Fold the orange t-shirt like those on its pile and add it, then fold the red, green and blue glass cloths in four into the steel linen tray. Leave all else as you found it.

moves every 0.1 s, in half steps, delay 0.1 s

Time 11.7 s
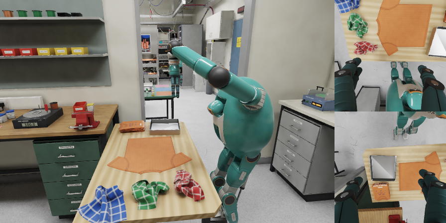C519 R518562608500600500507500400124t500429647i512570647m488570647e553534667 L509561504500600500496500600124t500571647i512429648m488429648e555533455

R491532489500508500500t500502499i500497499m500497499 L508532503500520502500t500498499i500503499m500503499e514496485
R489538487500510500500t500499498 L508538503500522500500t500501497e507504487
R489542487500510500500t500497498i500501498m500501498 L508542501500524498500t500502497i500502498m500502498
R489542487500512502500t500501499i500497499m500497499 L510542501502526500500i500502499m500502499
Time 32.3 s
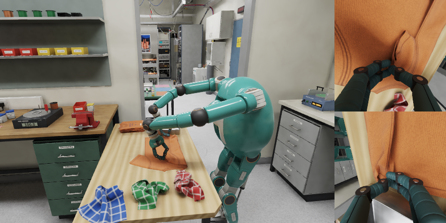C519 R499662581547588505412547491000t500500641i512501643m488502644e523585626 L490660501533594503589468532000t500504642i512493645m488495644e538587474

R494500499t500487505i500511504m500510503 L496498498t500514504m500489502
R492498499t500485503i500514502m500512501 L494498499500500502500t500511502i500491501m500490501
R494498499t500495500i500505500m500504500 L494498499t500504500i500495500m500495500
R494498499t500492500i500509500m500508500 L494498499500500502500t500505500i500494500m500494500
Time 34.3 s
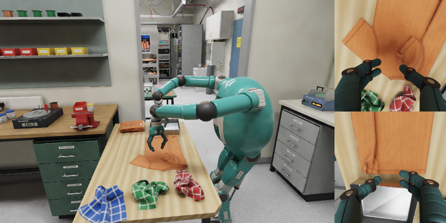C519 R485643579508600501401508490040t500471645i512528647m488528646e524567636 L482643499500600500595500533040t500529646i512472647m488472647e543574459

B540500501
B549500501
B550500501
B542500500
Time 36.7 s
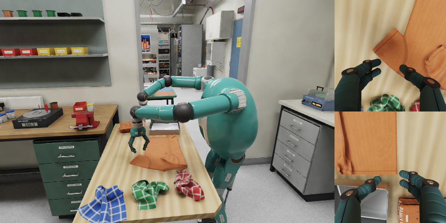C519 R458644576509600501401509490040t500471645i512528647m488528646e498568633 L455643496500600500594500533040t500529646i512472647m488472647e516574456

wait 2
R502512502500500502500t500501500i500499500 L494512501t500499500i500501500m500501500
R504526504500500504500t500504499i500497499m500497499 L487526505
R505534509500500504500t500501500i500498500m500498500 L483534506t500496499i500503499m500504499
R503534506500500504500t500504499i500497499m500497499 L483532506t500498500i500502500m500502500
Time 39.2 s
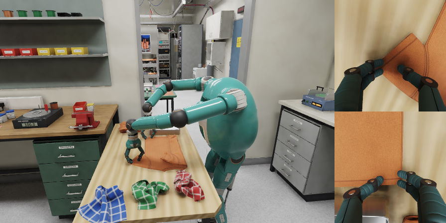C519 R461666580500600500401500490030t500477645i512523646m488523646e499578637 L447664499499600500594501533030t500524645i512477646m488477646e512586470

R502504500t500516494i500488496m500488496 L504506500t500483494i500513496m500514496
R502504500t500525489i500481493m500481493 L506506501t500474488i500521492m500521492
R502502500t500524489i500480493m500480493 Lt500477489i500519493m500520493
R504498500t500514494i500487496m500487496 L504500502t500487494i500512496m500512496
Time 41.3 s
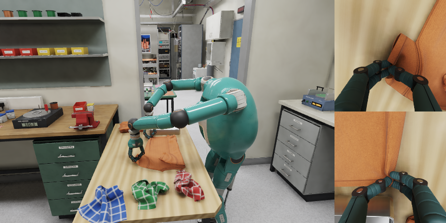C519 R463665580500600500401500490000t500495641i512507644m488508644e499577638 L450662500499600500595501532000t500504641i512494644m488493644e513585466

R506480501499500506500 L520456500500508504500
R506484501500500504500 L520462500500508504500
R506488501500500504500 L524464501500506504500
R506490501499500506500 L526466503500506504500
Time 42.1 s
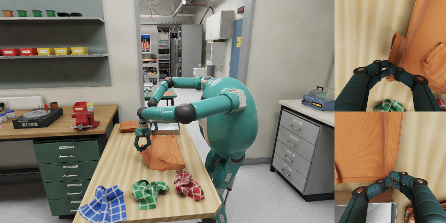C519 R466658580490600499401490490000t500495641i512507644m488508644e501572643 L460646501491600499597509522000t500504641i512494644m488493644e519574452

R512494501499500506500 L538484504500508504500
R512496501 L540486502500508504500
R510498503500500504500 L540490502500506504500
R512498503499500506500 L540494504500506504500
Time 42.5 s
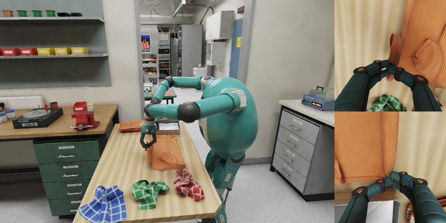C519 R468657580486599498401486490000t500495641i512507644m488508644e502571645 L468642501487599499598513516000t500504641i512494644m488493644e522570446

R512498501499500506500 L540496506498506504500
R512500501499500506500 L540496504498508504500
R512502501499500506500 L538498504500508504500
R512502501499500506500 L534504502500506504500
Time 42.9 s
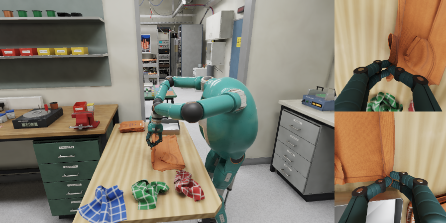C519 R471657580482598498402482490000t500495641i512507644m488508644e503571647 L477641502484599498598517511000t500504641i512494644m488493644e526569442

R512502501499500506500 L534510504498506504500
R510504501500500504500 L532514503498508504500t500480487
R510504501500500504500e500496502 L530516503498508504500
R512504501499500506500 L530516503499506506500
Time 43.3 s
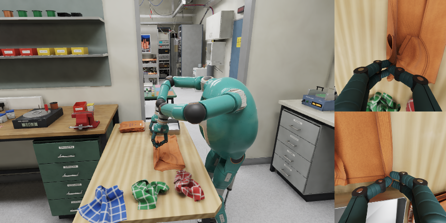C519 R473657581478598497403478490000t500495641i512507644m488508644e504571649 L483642503481598498598520507000t500504641i512494644m488493644e528569440

R512504501499500506500 L532518503499506506500
R512504503501500506500 L532518503498506504500
R510506501501500506500 L532520503498506504500e504504496
R510506501499500506500 L532520503497508506500
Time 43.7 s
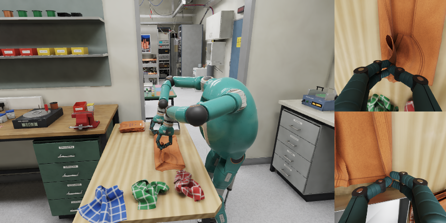C519 R475658581474596497404474490000t500495641i512507644m488508644e504571649 L490646504476597498597524501000t500504641i512494644m488493644e529571438

R512506501499500506500 L532520501497508506500
R514508501499500506500 L532522503498506504500
R512506501499500506500 L532520503498506504500
R510506501499500506500 L530520503498508504500
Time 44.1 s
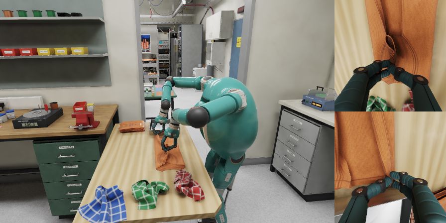C519 R478659581469595497405469490000t500495641i512507644m488508644e504572650 L497651504472596497596527496000t500504641i512494644m488493644e530573437

R510506501499500506500 L530518503497508506500
R512508501500500504500 L530518503497506506500
R512508501500500504500 L528518503497506506500
R510506501499500506500 L526518503498506504500
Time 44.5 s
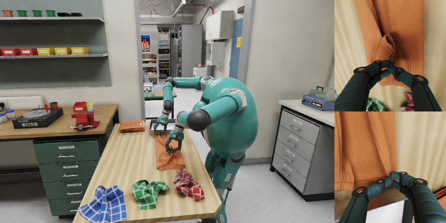C519 R480661581466594497407466491000t500495641i512507644m488508644e505574651 L503654505468595497595531490000t500504641i512494644m488493644e531577437

R510506501 L522514502498506504500
R506504503500500502500m500481490 L512506501
hold
R500500500 Li500518491
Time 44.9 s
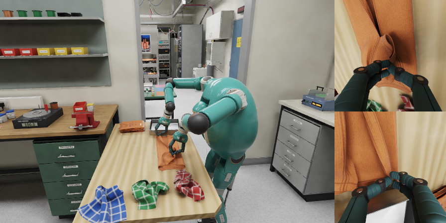C519 R482662582463593496408463491000t500495641i512507644m488508644e505575651 L507657505466594497593533486000t500504641i512494644m488493644e531580437

hold
Lm500520490
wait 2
R496500500 L494502499t500479487
R492502499 L488504499500500502500i500518490
R490502499 L486504499500500504500
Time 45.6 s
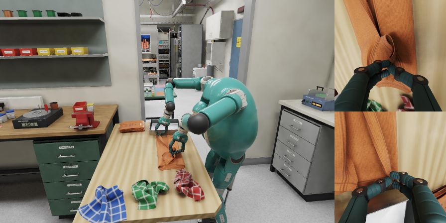C519 R481662582463593496408463491000t500495641i512507644m488508644e505575651 L507657505466594496593533486000t500504641i512494644m488493644e531580437

R490502501 L488504499
R490502499 L486504499500500504500
R492500499t500519489i500484492m500482491 L488504499
Rt500515493i500487495m500486494 Lt500485492i500513494m500514493
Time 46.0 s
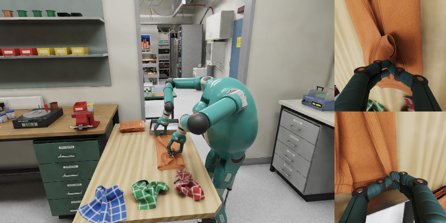C519 R479662581463593496408463491000t500495641i512507644m488508644e505576651 L504658505463593496592536486000t500504641i512494644m488493645e531581437

R502498500t500513493i500489495m500487494 L502500498t500499500i500501499m500502499
R506500501500500498500t500508496i500493497m500491496 L504500498500500498500t500509504i500493502m500494502
R506500501t500496501i500502500m500501500 L506500499t500513504i500490502m500491502
R504498500500500498500t500488504i500508502m500507502 L504498498500500498500t500515504i500489502m500489502
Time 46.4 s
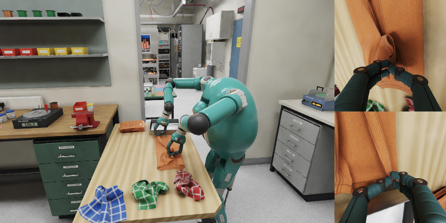C519 R480662581463593496407463491000t500496642i512507644m488508645e505575651 L504658505464593496592536486000t500506642i512492645m488492645e531581437

R506498501500500498500t500487504i500509502m500508502 L506500499t500507501i500494501m500494500
R506498501500500498500t500487503i500511502m500510501 L506500501500500498500t500505500i500495500m500495500
R506500501500500498500t500494501i500505501m500505500 L506500501t500503500m500497500
R504498500500500498500t500494500i500506500m500506500 L504498498500500498500t500504500i500495500m500495500
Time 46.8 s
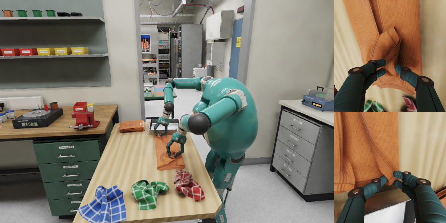C519 R481662581465594496407465491016t500483645i512516646m488516647e505575651 L505658505465594496593534486019t500519646i512483647m488482646e531581437

R504498500 L504498498t500503500m500497500
Li500498500
R502500500
hold
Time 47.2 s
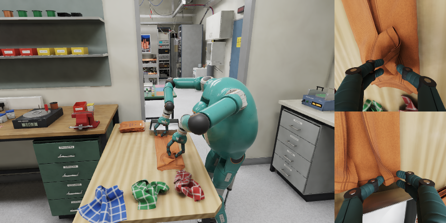C519 R482661582466594496407465491027t500477645i512521646m488521647e505575651 L506658504466594496593534486027t500523646i512478647m488479647e532580436

hold
R496498500501500490500 L492498499501498490500
R492496499502500480500e493480489 L482496498502496480500
R490494499502500476500 L476494498504494476500
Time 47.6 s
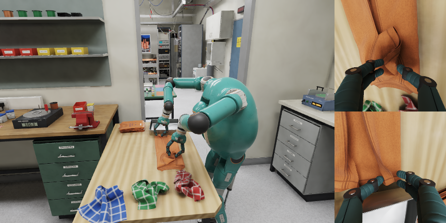C519 R482661582468595497406468490028t500477645i512522646m488522647e505574651 L505658504468595496594531487027t500523646i512478646m488478647e531580437

R492496499502500476500 L480496498504494476500
R494494497502500476500 L484494498502494476500
R494496497502500476500 L486496501502494476500
R494498499502500476500 L488498501502494476500
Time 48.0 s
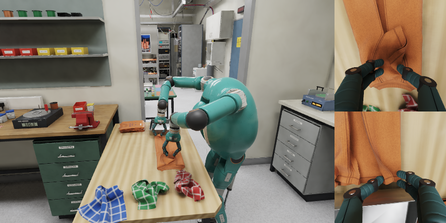C519 R480660581487599499401487490028t500477645i512522646m488522647e503571649 L501657504487599498599512492027t500523646i512478646m488478647e530576438

R496500500502500476500 L492500499504492476500
R498500500500500478500 L496500500502490478500
R500500498500500478500 L498504502500490478500
R502502500502500478500 L498506504500488478500
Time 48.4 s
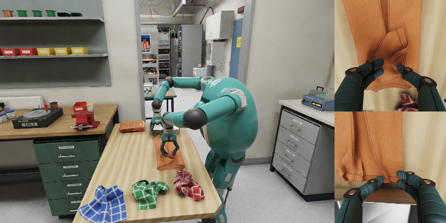C519 R480660581504600500401504490028t500477645i512522646m488522647e502572646 L500657504505600500600495499027t500523646i512478646m488478647e528576440

R500504500502500478500 L498506502500488478500
R502504500502500478500 L500506500500488478500
R504502500502500480500 L502504500500488480500
R506502501501500486500 L506504501501492488500
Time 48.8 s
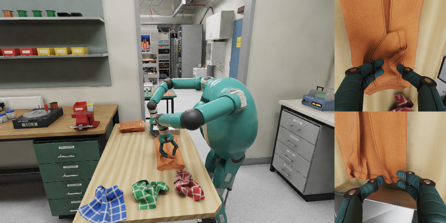C519 R481661581521598502403521490028t500477645i512522646m488522647e501574642 L500658505521598502597479508027t500523646i512478646m488478647e525578443

R510502501 L510502501501498494500e498496502
R514502501500500498500e500494500 L518502500
R518500504500500498500 L522500502500500498500
R520500502500500498500 L526500503
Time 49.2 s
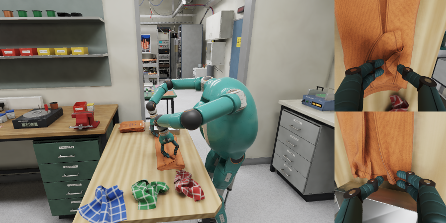C519 R483661582525597502404525490028t500477645i512522646m488522647e500575641 L503658505525597503596475509027t500523646i512478646m488478647e525578444

R524502502 L528502503500500498500
R522500502500500498500 L528502503500500496500
R522500502500500496500 L528500503
R522500502 L526500501
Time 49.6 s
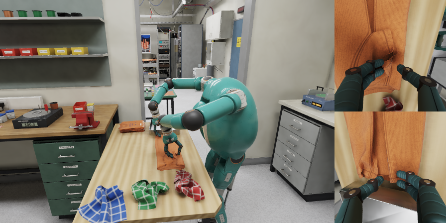C519 R488661582527596502404527490028t500477645i512522646m488522647e501575643 L509658506527596503596473510027t500523646i512478646m488478647e526578442

R522500502 L524500501
R520500502 L524498502
R520500502 L522498502
R520500502 L522498502
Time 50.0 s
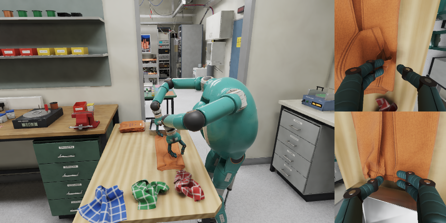C519 R492661583528596503404528490028t500477645i512522646m488522647e502575644 L514658506527596503596473510027t500523646i512478646m488478647e527578441

R520500502 L524500502
R518500502 L524498502
R516498504 L524496502
R514490501499500506500 L524490502500500504500
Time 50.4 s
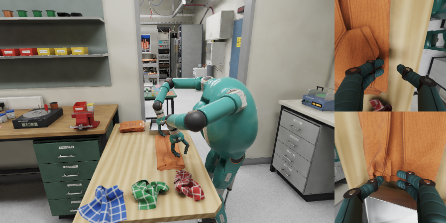C519 R496661583527596503404528490028t500477645i512522646m488522647e502574646 L519658507527596503596473510027t500523646i512478646m488478647e528578440

R512478501499500510500 L524480502499500510500
R512458501499500512500 L524466501499500512500
R512444501499500512500 L524454501499500512500
R510434501499500512500e510450515 L524446501499500512500
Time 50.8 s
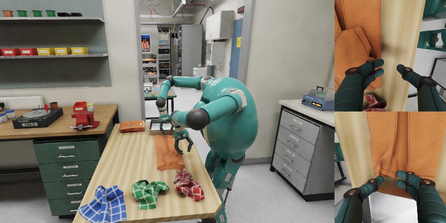C519 R499654583521598502403521490028t500477645i512522646m488522647e504570649 L524653507520598502597479510027t500523646i512478646m488478647e530575437

R508434501499500512500 L522446498499500512500
R506456501 L514464499
R502484500
L500500500
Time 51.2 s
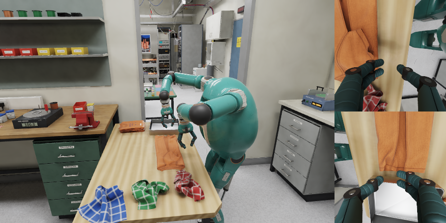C519 R500644584514599501401514490028t500477645i512522646m488522647e506562652 L528644507514599502599486510027t500523646i512478646m488478647e532569435

hold
hold
B499504500
B498511500
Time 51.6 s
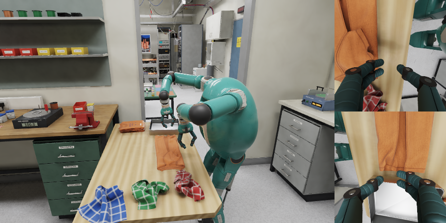C519 R500644583514599501401514490028t500477645i512522646m488522647e506562652 L528644507514599501599486510027t500523646i512478646m488478647e532569435

B496518500
B495525500
B495530499
B494532499
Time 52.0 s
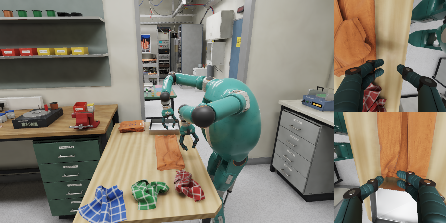C519 R503644575514599501402514490028t500477645i512522646m488522647e508562646 L531644499514599501599486510027t500523646i512478646m488478647e534569428

B494533500
B494532500
B495529500
B495524499
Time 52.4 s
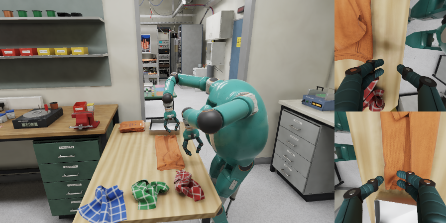C519 R507644562514599501401514490028t500477645i512522646m488522647e512562632 L535644485514599502599486510027t500523646i512478646m488478647e538569415

B496518500
B498511500
hold
hold
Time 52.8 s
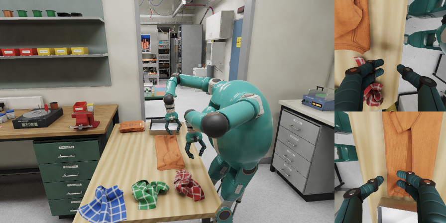C519 R509643555514599501401514490028t500477645i512522646m488522647e515562624 L537644478514599502599486510027t500523646i512478646m488478647e541569407

hold
hold
hold
hold
